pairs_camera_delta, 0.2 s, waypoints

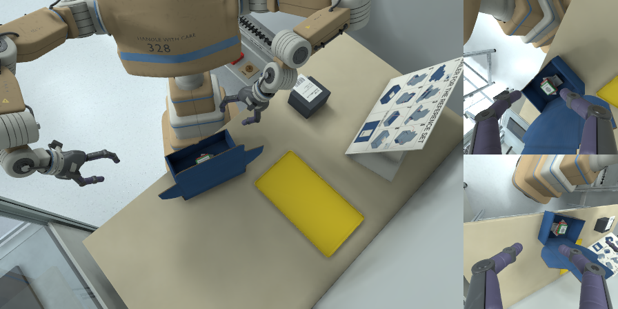R -360 44 849, 46 15 87, 67 -70 -24, 60, tips 0 -39 146, 0 38 147. L 9 -123 933, -48 31 82, 83 46 31, 64, tips 0 41 146, 0 -41 146. Base. Camera 1860, -1 -37 -93

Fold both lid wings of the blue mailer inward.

R: position x=+0 y=+0 z=+0 rotation rx=-0.1 ry=+0.0 rz=+0.0 grip=-1 thumb thumb_x=+0 thumb_y=+0 thumb_z=+0 index index_x=+0 index_y=+1 index_z=+0 | L: position x=+0 y=+0 z=+0 grip=+1 thumb thumb_x=+0 thumb_y=+0 thumb_z=+0 index index_x=+0 index_y=+0 index_z=+0 | base forward=+6 left=-15 turn_left=+6.4
